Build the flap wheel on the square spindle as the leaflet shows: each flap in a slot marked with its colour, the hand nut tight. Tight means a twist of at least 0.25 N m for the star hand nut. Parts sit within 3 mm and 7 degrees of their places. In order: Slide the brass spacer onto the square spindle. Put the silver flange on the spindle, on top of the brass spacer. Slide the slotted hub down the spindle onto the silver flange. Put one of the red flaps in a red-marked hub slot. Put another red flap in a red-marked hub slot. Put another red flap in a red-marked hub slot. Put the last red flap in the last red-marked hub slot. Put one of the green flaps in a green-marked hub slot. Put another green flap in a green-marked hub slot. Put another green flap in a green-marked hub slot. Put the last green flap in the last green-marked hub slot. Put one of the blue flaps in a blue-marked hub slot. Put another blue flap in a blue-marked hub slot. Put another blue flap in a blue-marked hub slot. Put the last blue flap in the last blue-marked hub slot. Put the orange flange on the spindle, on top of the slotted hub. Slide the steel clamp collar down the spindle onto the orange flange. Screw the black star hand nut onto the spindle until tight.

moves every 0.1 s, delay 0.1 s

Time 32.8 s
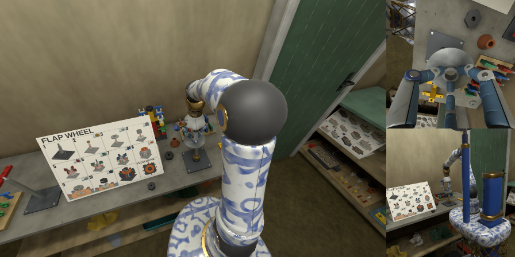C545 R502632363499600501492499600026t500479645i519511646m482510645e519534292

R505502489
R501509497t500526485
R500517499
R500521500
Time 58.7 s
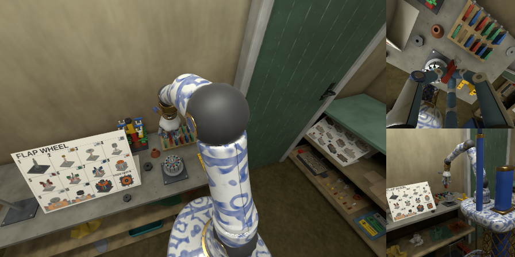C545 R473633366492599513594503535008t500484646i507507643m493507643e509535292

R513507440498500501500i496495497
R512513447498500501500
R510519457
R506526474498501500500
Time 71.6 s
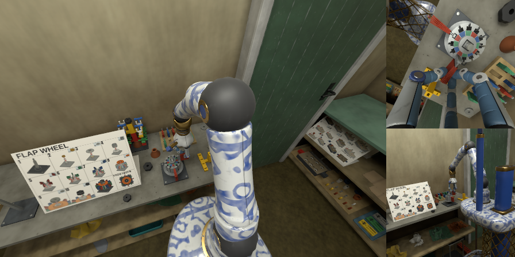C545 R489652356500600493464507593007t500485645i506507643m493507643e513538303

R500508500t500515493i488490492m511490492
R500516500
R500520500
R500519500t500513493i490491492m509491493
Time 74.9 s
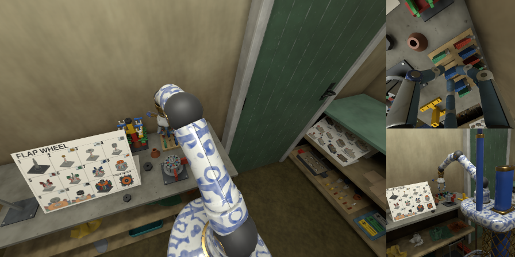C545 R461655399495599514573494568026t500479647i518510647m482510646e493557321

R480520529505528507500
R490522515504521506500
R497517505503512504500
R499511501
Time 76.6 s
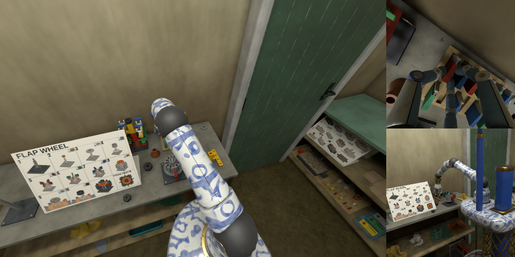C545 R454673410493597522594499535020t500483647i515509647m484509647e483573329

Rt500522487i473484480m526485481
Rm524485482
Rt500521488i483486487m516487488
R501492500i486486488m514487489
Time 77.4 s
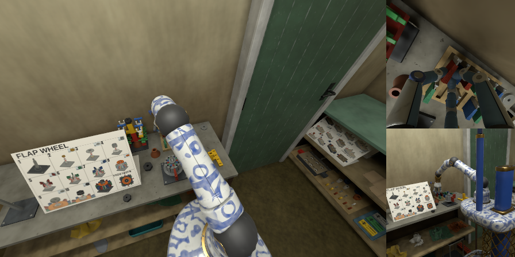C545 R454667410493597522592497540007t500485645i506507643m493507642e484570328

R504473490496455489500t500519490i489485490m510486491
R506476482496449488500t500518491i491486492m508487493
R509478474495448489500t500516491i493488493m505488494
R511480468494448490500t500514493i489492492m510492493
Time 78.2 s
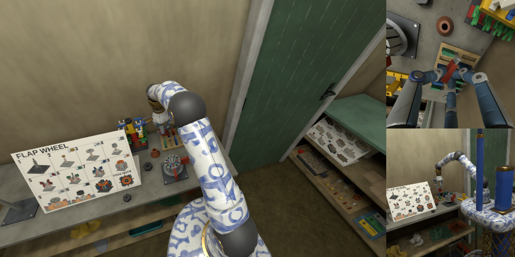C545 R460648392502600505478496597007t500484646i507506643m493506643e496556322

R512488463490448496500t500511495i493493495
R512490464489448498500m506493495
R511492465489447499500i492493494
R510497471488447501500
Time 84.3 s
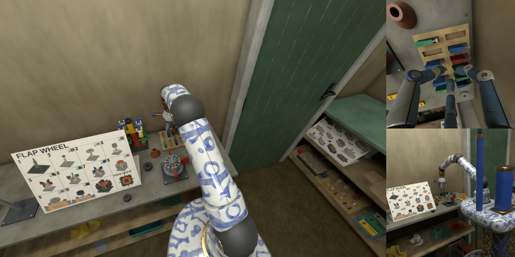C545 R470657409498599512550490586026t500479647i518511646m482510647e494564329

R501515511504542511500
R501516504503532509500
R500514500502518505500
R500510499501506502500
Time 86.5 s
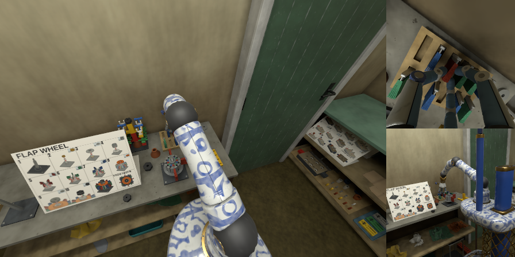C545 R470673415493597522593498536015t500484646i513508646m487508646e490571332

R500498500t500518491i486488490m515489490
R500490500t500518490i489488491m513489491
R500479499500501500500i490488492m512488492
R500468493499506500500t500516492m511488492
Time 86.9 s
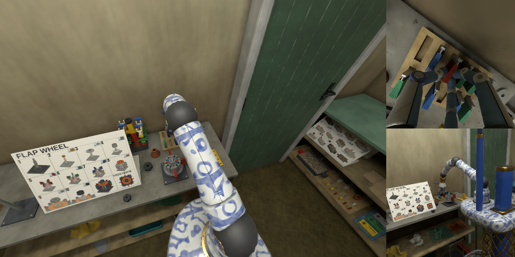C545 R470671415493597522593498536008t500485646i508508643m492507643e490570332

R498461484499511501500t500515492i491488493m509488492
R494460469498517501500i492489494m508488493
R492461456497521501500t500514493i489492492m511491492
R491462449497523501500i489492492m510492493
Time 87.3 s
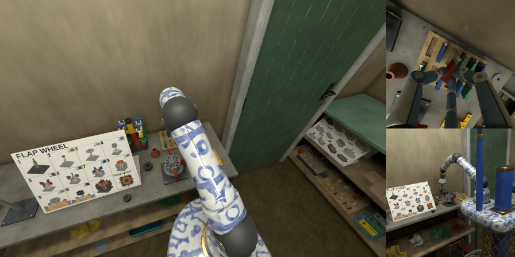C545 R469656408495598522598500521008t500485646i509507644m492507643e489560323

R491463447497524501500t500513494i489492493
R491464446498524501500i491492494m509492494
R491464446498524500500m508492494
R491463447498524500500t500512494i492493495
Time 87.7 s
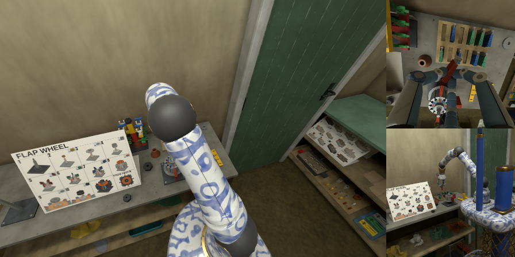C545 R465641387500598520599503488008t500485646i508507643m493507643e488547303

R491463447498524500500i493493495m506492495
R491464446498525500500t500511495i494494496
R491466448498524500500m505493496
R493474460499520500500t500510495
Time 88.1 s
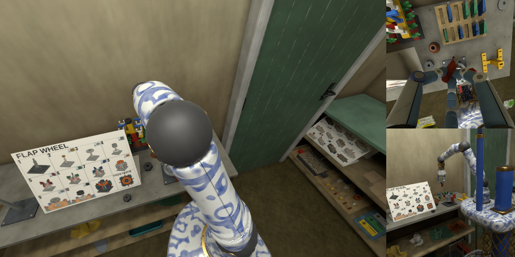C545 R461625365505598519589504454008t500485646i508507643m493507643e495538285

R496484472499515499500i495494496m504493496
R496490477499513499500i495494497m504493497e501498487
R496499479499514499500e481505476
R496517481500518500500e457515466
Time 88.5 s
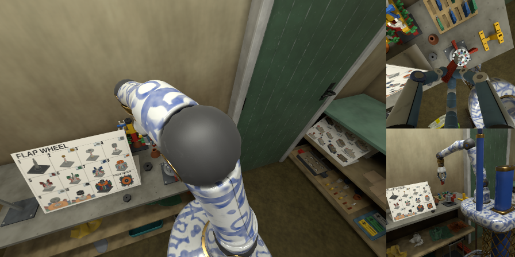C545 R459617351510598517575504434009t500484646i508507643m492507643e500534277

R496535486501522500500e442526464
R497550494502524500500t500509496i496495497m504494497e436537472
R499556499502523499500i497495497m503494497e438544483
R501551501502518499500e449542490
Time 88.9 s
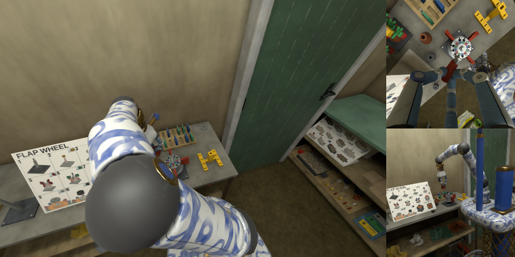C545 R458630345514598515552505415009t500484646i508507644m492507644e479544264

R501540501502513500500t500508496m502494498e464535494
R501525500t500509496m503494498e479523496
R500512500500502501500t500510495i496495497m504494497e489513497
R500504500e494507497
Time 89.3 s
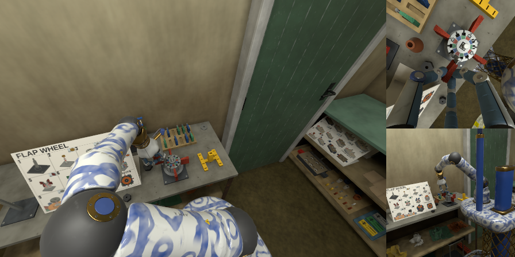C545 R458647345518597514534507406009t500484646i508507644m492507644e462559261

R501502500e496505497
Ri496494497
Rm504493496
hold
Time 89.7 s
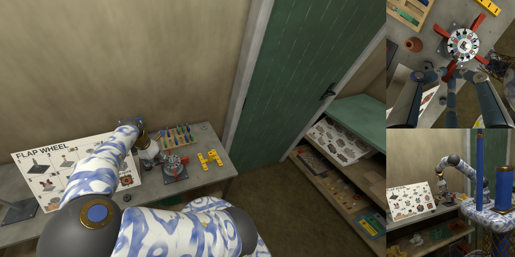C545 R458649345517598513534507406009t500484646i508507644m492507644e460562260

hold
R500500499500499501500t500511494i495494496m505493496e499501498
R500500498500499502500t500512494i494493496m506493496e499501497
R500502499m506492496e497504498
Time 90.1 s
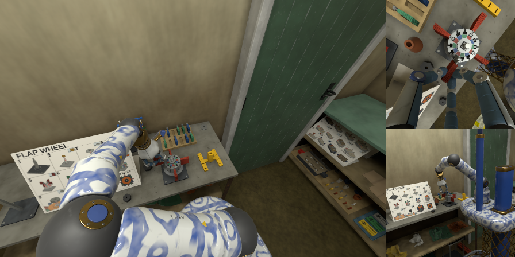C545 R458649345517598513535507407009t500484646i508507643m492507643e460562260

R500504500t500513493i492492494m508491494e495507499
R500506500e495507500
R501506500i493492495m507491495e497504501
R501504500e499501502
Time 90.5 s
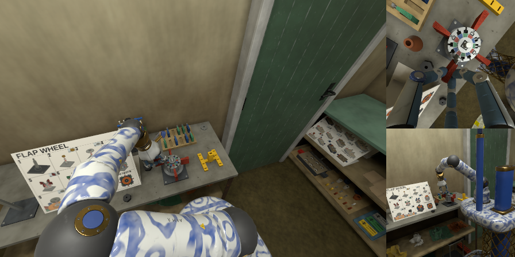C545 R458650345516598513535507407008t500484646i508507643m492507643e459564259

Re500500501
R500500500t500514493i492492495m508491494
Ri493492495
R500501500m507491494
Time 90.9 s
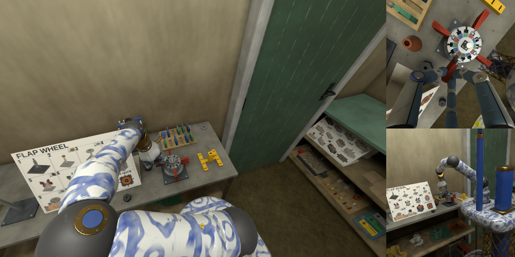C545 R458651345516598514535507407008t500484646i508507643m492507644e458564260

R500509500t500513494i494492495
R501517501
R501520501t500512494i494493496m506492495
R500519500i495493496m505492496
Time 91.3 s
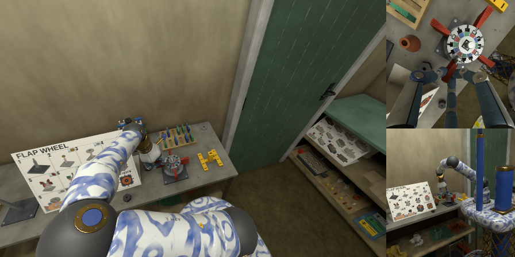C545 R458655345516598513535507407008t500484646i508507643m493507643e457566261

R500513500500500501500
R500508500i496493496m504492496
hold
Rt500512494
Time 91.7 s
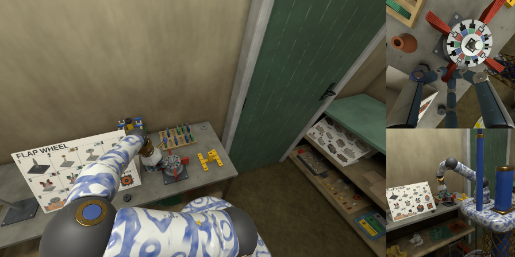C545 R458661345515598513535507407008t500484646i508507643m492507644e456568262

hold
Rt500513494i495493496m505492496
Rt500510495i496495497m504494497
Rt500503499i499498499m501498499
R499500500t500499500i501500500m499500500
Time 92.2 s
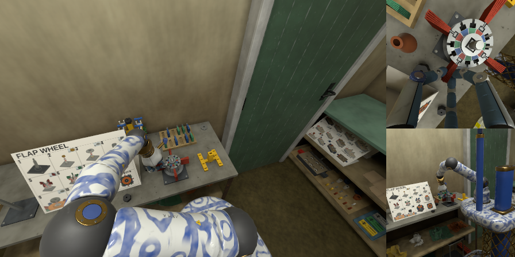C545 R458661345515598513535507407009t500484646i508507643m492507644e456568262

Rt500499500i501501500m499501500
R498499499t500498500i502501500m498501500
R497497499t500498499i502501500m498501500
R497495499t500495500i506502501m494503501
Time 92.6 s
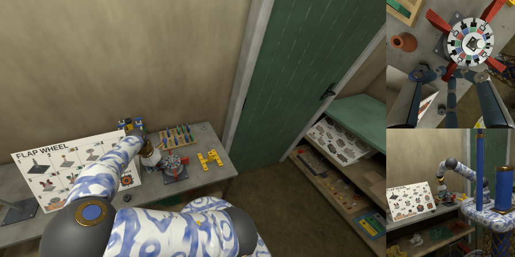C545 R457661345515598513535507407013t500481647i510508644m491508644e455568262

R498492499i507503502m492503502
R498488499i507502502m492502502
R499485500i506502502m494501502
R500483501500498500500t500501500i502500501m498500501
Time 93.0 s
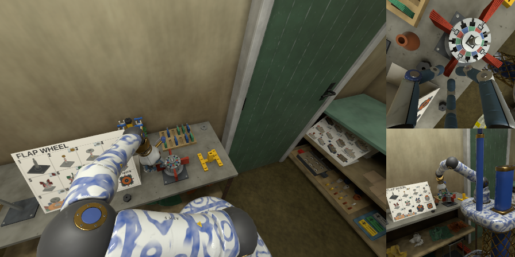C545 R456657344515598513535508407026t500477647i517511645m483511646e456567261

R500481504498490499500t500505499i496497499m504497499
R501480509497481499500t500502500i500499501m500500501
R502488524497470499500i501500501
R503497539496462500500m498501501
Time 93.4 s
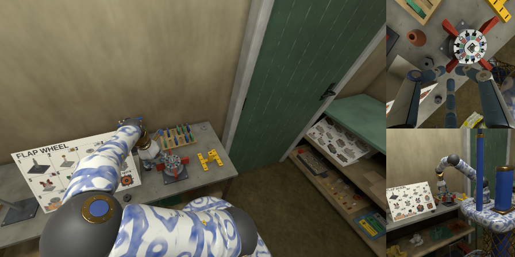C545 R456650347513598513553505415023t500480646i517510646m483510646e460562262

R504504550496459500500e507493552
R504507555498458500500
R504510556499458500500
R504512557500458500500
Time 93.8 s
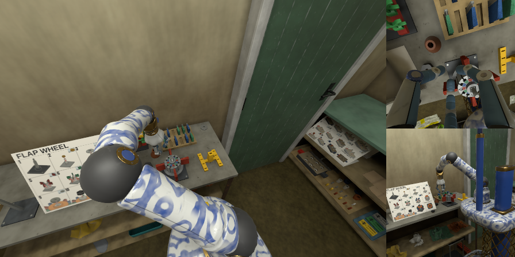C545 R458652368506599513591500459026t500479647i518510647m482511647e463559282

R504515554500457500500
R503517548501459500500
R503520532502465501500
R502523516502474501500
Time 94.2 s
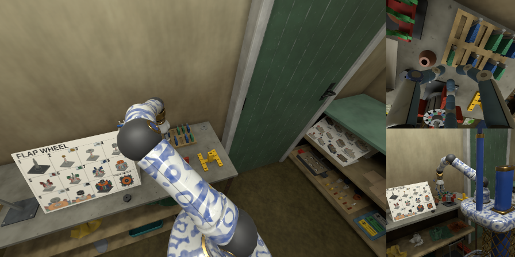C545 R459659389499599513598499518026t500479647i518510647m482511647e469563304

R500518505501485501500
R499512501
R500506500
R501503499
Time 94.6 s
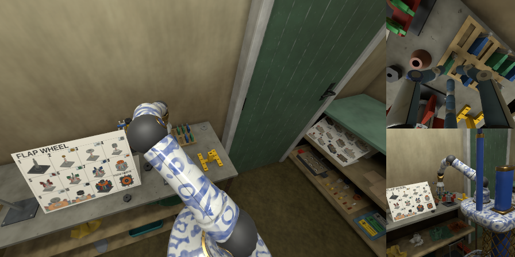C545 R459665391496599513593499536026t500479647i518510647m482511647e471565311

hold
R500500500
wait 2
R500510500
R500518500
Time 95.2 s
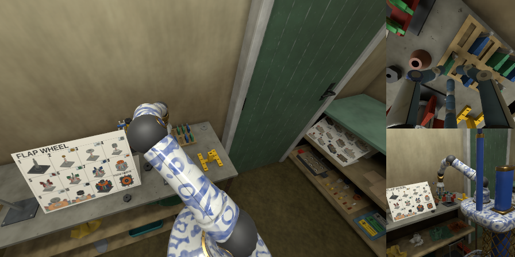C545 R459666391495599513593499536026t500479647i518510647m482511647e471566311

R500517500
R500510500t500503500i497499500m503498500
R501505500t500503499i496498498m504497498
Rt500512495i484491492m516491492
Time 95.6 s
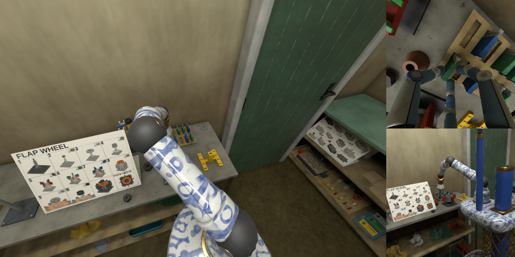C545 R459672391496599513594499535025t500480647i518510647m482510647e470568313

R500500500t500503500i497498500m503498500
Rt500509496i490494495m511494495
Rt500520489i480487486m519487486
Rt500525484i474483478m526483478
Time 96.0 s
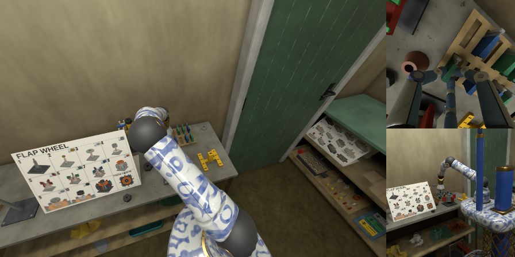C545 R459673391495599513594499535013t500483646i511508645m489507645e470569313

R500498500t500521488i482486485m518486485
R501490500t500520489i486486488m516486487e498498495
R501480499i487486489m515486488e500493492
R505473497500498500500m514486488
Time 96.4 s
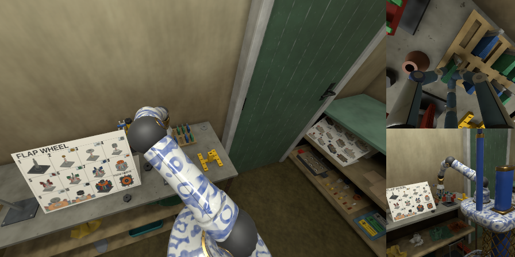C545 R459671391495599513593500535006t500485645i506507642m493506643e470568312

R511470494499496500500t500519490i488486490m514485489
R525471488499493500500
R538474481499491500500i489485490m512485489
R546475476498490500500t500518490i490486491m511486490
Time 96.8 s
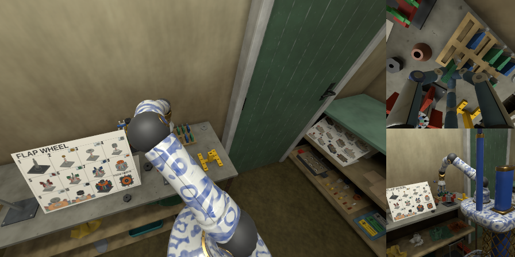C545 R465659388494599513591500541006t500484645i506506643m494506643e475560308

R547476472498490500500t500518491i491487492m509486492
R542477466498490500500t500517491i493488493m507487492
R534476459498491500500t500516492i494488494m506487493
R522476452498490500500i495489495m505488494
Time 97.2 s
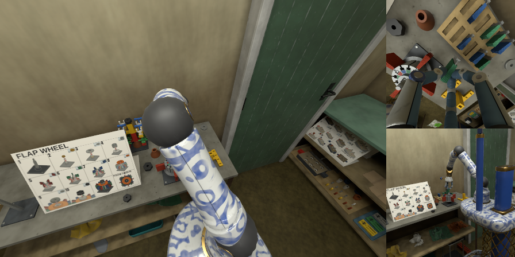C545 R483649376491599510584502553007t500484646i507506643m493506643e489545300

R512476448498490500500t500515492i496489495
R503478444497490501500m503489495
R497483445497491501500t500515493i497490496m502489496
R496495454498490500500i498490496
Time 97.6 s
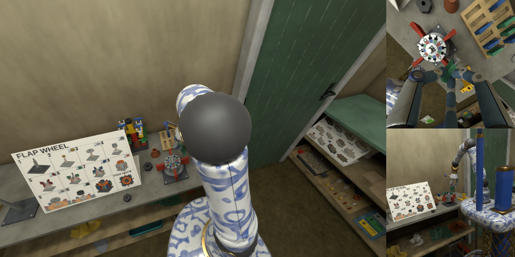C545 R488639355488599508576504565007t500483646i507505643m493506643e509533283

R496507465498490500500
R497519480498492501500i499490497m502489496
R499525493499494501500m501490497
R500521500t500515492i500491497m500490497
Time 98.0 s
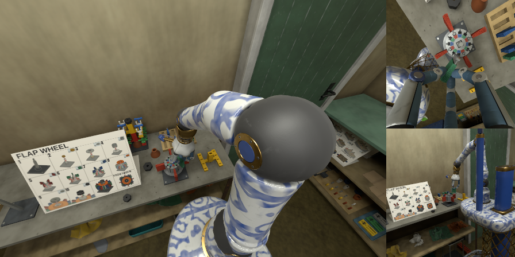C545 R486641340486599504567506574008t500483646i508505643m493505644e521531278

R500512501t500514493i500492498
R500505500m500491498
hold
R500500500
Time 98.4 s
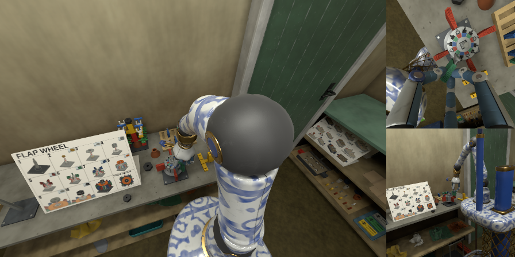C545 R486648340486599503565507576008t500483646i508505644m492505644e514532280

hold
hold
R501503500i501493498m499492498
R501506500501500500500t500513493
